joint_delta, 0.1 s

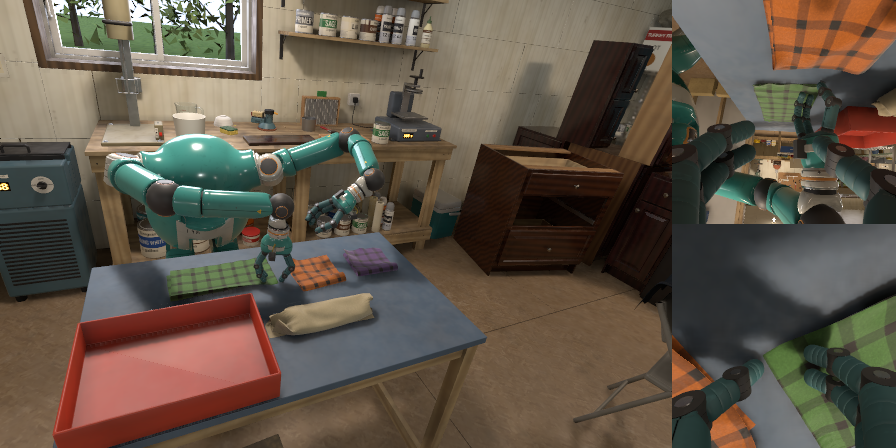R joints 130 13 -80 62 98 -92 -170, 493 149 20, -2 -6 -100, -40 -92 6, 34, tips 0 -26 146, 12 25 147, -12 25 147. L joints 69 118 -44 105 -14 71 1, 429 299 147, 1 -81 -59, 100 2 0, 49, tips 0 34 146, 12 -33 147, -12 -32 147. Torso joints 321. Base. Camera 1376 -113 689, -79 40 -46, 40 91 11

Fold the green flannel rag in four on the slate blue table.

R498499499500498502500499t500499500i500501500m500500500 L500500500500500500500501t500500500m500500500
